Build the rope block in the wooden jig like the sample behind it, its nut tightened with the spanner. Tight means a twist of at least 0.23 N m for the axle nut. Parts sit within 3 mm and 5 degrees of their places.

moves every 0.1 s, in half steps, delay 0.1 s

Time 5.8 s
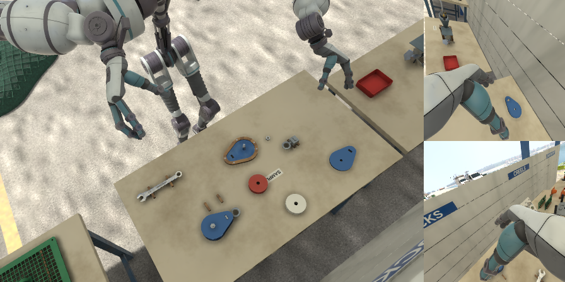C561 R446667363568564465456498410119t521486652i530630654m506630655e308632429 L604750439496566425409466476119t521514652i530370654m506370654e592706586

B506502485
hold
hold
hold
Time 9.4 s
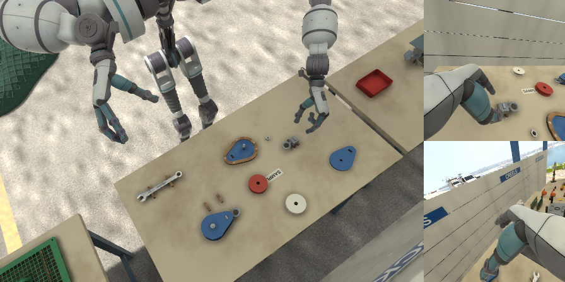C561 R438667360566564461450498413119t521486652i530630654m506630655e306632434 L576787421450579464441500581031t521479653i522409654m508446592e598711570

hold
hold
hold
hold
L500500500
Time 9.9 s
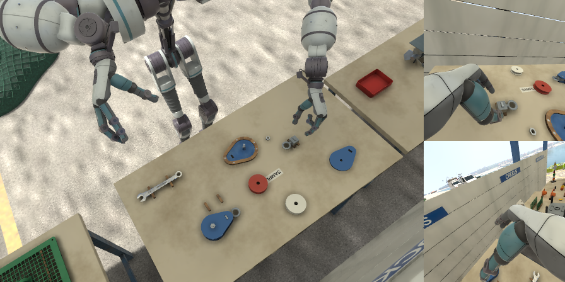C561 R438667360566564461450498413119t521486652i530630654m506630655e306632434 L575788421450579464442500582033t521479653i521406654m508446593e598711570

hold
hold
L496516492500502500500e502500487
L491530484500504500500
L486538481
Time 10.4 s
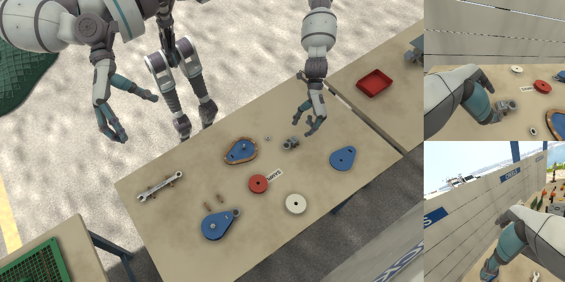C561 R438667361566564461450498413119t521486652i530630654m506630655e306632434 L574790420450579465443500582033t521479653i521406654m508446593e598711569

L485538483500502500500
L481534485
L483528486500502500500
L485526490
